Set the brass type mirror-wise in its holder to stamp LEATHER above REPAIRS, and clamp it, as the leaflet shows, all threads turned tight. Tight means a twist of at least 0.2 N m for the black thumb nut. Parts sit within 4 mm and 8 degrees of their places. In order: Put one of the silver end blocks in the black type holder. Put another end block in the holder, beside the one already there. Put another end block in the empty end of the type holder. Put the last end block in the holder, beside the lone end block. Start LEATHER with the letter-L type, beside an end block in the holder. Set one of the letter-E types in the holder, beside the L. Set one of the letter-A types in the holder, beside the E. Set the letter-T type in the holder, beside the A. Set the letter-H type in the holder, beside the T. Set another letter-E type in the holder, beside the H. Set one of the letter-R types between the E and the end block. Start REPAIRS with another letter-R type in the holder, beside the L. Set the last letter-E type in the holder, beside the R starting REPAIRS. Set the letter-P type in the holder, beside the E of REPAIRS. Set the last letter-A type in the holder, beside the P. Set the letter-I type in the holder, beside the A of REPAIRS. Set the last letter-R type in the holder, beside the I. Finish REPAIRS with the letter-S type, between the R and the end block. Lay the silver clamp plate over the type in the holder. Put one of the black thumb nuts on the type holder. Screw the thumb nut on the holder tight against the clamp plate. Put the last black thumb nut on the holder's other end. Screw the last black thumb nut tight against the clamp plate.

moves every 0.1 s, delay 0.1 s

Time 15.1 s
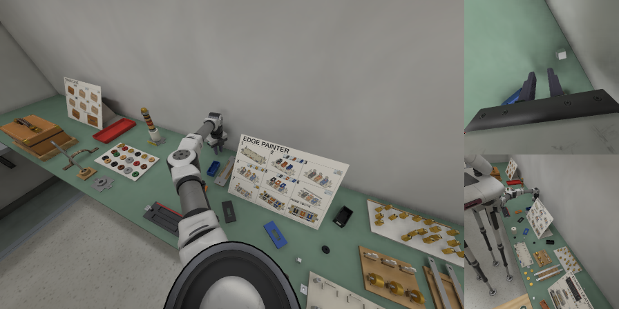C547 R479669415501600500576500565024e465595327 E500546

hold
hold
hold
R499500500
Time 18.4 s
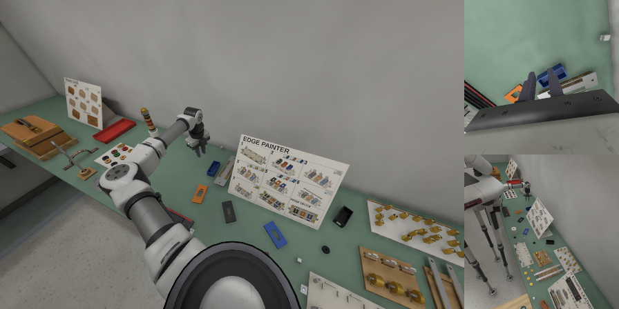C546 R460649391500600500564500577024e434587305 E500546

B514523472
B518530465
B520532463
B519530465
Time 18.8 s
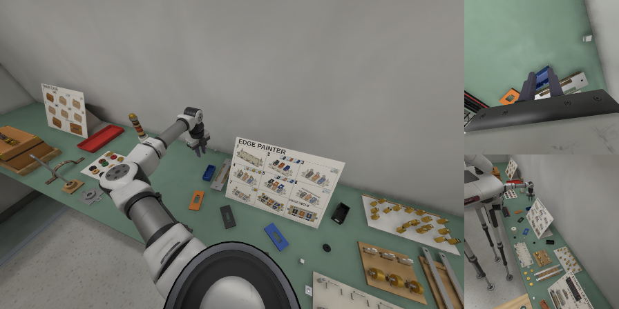C547 R460649391500600500564500577024e435587303 E500546

B516524471
B510515481
B504506492
hold
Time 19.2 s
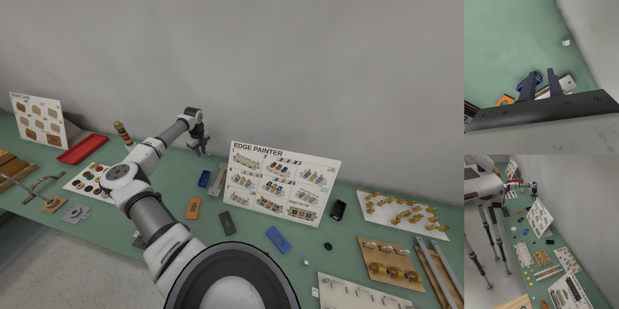C547 R460649391500600499564500577024e435587304 E500546

hold
hold
hold
hold
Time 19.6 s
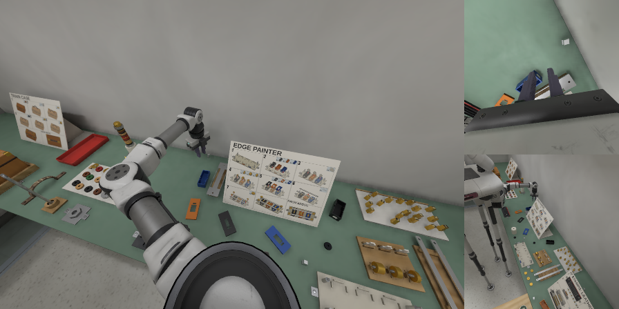C547 R460649391500600500564500577024e434587305 E500546

R500501501
R498508506500498500500
R496516511500496500500
R496517512500496500500
R497514510500497500500
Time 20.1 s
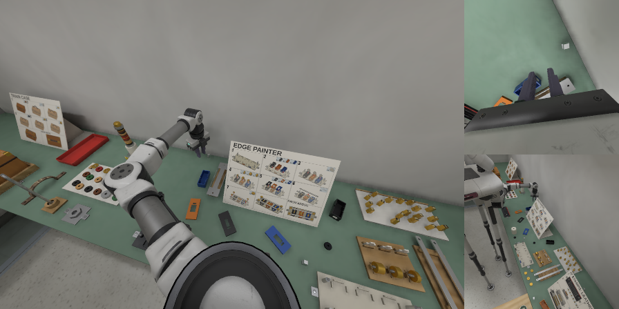C547 R459653393500600499561500579024e436589307 E500546

R499508505
R499503502
hold
R500500500
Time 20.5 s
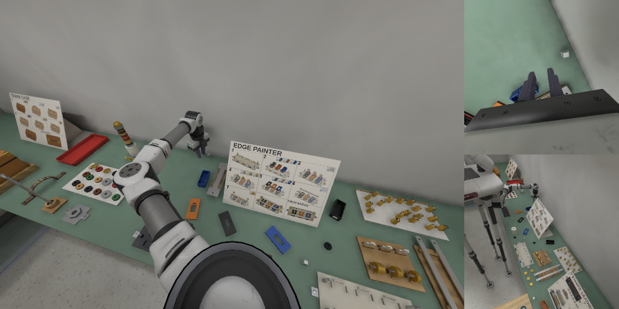C547 R458656396500600499559500581024e439590309 E500546

hold
hold
R501499499
R502499499
hold
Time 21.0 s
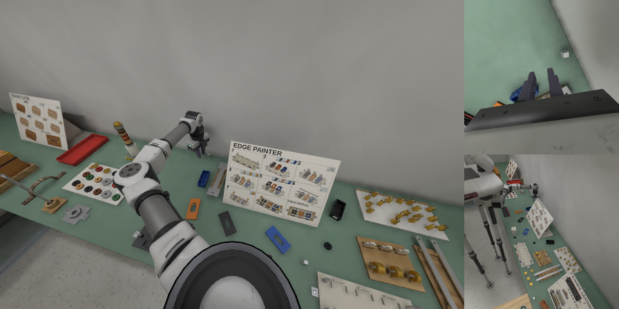C547 R458656396500600499559500581024e438590309 E500546

hold
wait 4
R501498500
R502496499501499500500
hold
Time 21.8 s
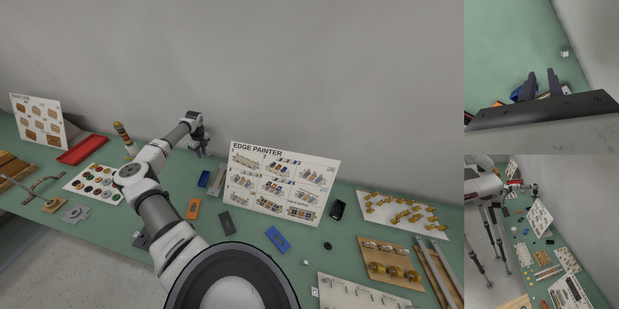C547 R459656396500600499559500581024e438590309 E500546

hold
R500500500
hold
hold
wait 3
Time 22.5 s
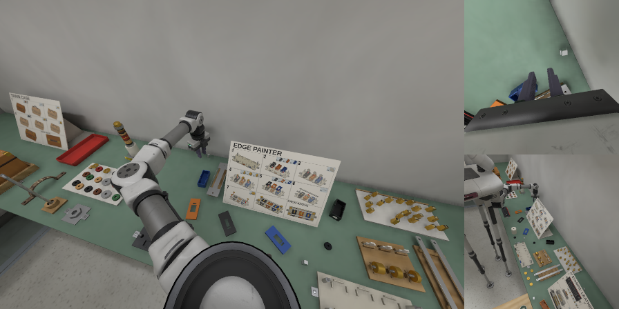C547 R459655396500600500559500581024e438590308 E500546

R501497499500501500500
R501494498500502500500
hold
hold
R501500500
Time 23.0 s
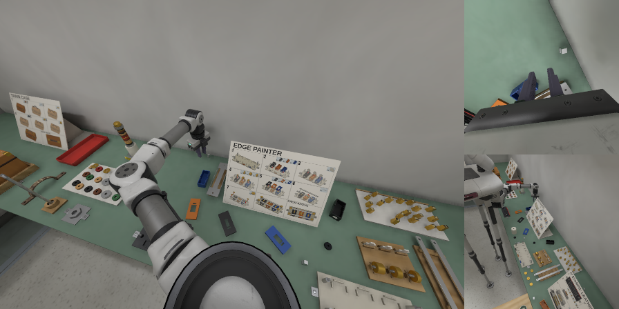C547 R459654395500600500560500580024e437589308 E500546

hold
hold
hold
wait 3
R500501501498493498500
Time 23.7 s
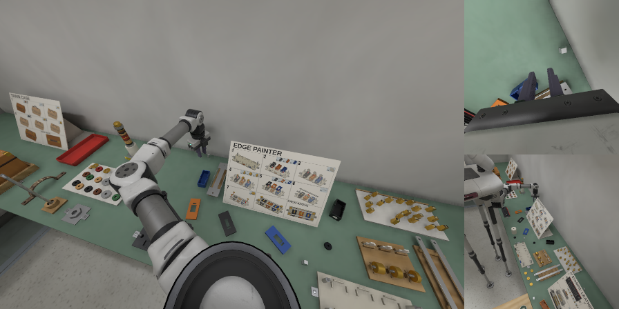C547 R460654395500600500560500580024e437589308 E500546

R500501501496486495500
R500502502496480493500
R501503503496476491500
R501505504496473490500
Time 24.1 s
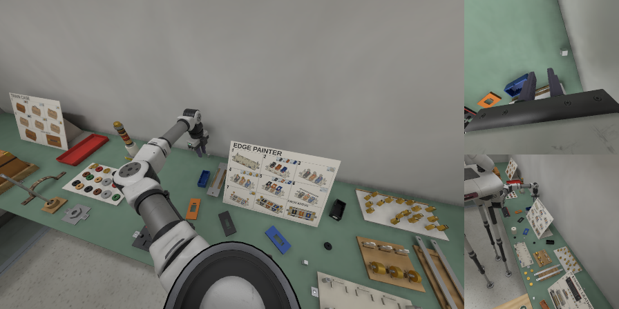C547 R459654396507600497544500590024e439590309 E500546

R501506505497470488500
R501507506499467487500
R501508507500466486500
R502509508502466486500
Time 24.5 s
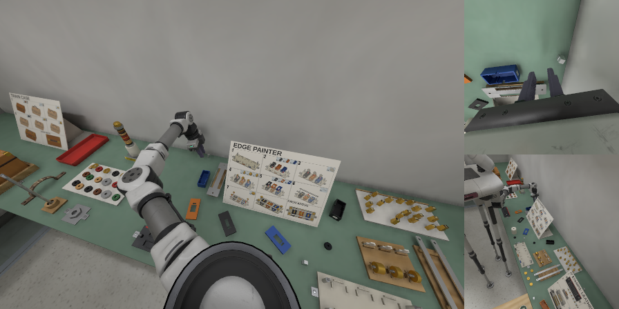C547 R460656398525597500500500600024e439595308 E500546

R502509509504466487500
R502509509506467488500
R502509509507469488500
R502509508507471490500
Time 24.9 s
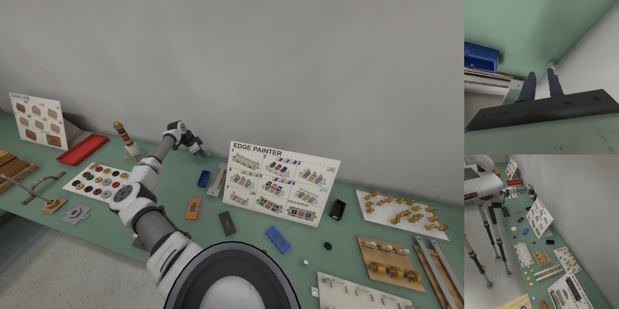C547 R461661402538590522450499587024e433604299 E500546

R502508508507474492500e494523476
R502507507506479494500
R502506505505483495500
R501504502504490497500
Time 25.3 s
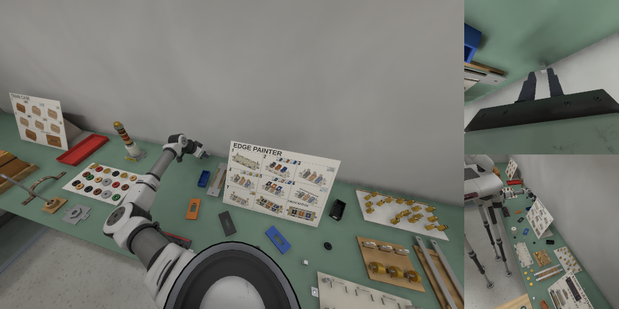C547 R462664405536581546421500561024e431614289 E500546

R500501501
hold
hold
hold
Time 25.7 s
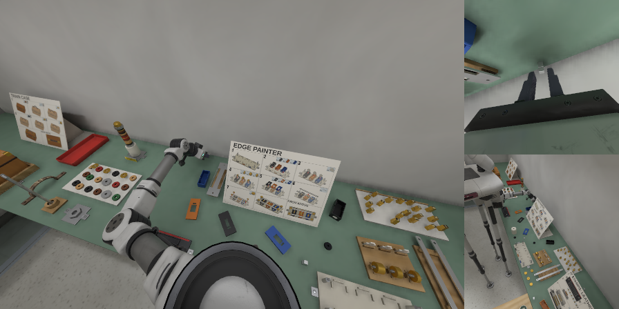C547 R462665406533579552416500554024e430616286 E500546

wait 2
R503506504499502501500
R506512508499503501500
R507513509500502500500
R506511507
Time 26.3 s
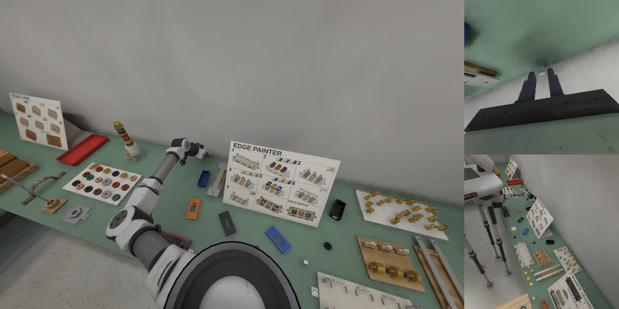C547 R463668408534579550417500556024e432616289 E500546

R504508505
R503507504
hold
R501501501
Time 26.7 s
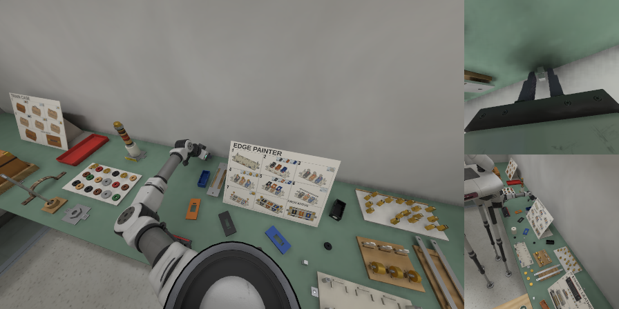C547 R465672410535579550418500557024e434618292 E500546

R500500500500500500476
R500500500
hold
hold
hold
